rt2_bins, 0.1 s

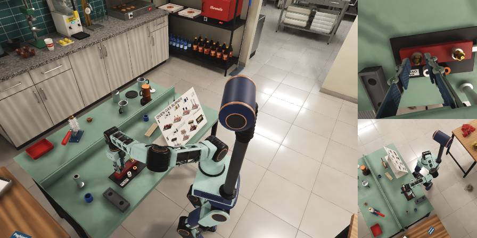R 547 119 76, 2 0 -100, -21 -98 0, 33. Base. Camera -18 810 1199, 22 -72 -66, -96 -30 1

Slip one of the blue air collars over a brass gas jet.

0 128 129 135 128 127 129 194 128 128 128
